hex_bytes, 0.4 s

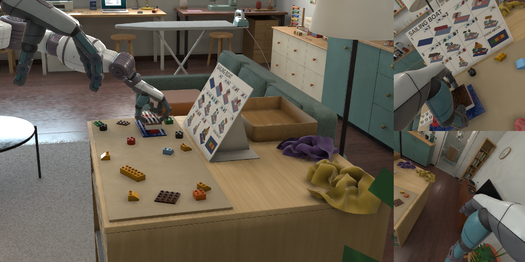R -259 250 953, -1 100 0, 100 1 -1, 119, tips 21 -14 152, 30 130 154, 6 130 155. L -162 676 1945, -1 100 -3, -96 -1 -28, 34, tips 23 -21 138, 24 -95 138, 9 -56 79. Base. Camera 736, 1 35 94, 100 -2 0

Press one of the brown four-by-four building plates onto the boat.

80080080080080080000080080080080080080080080080080080080D800800800ACB7CF84884C7F07BB852800800800800800800
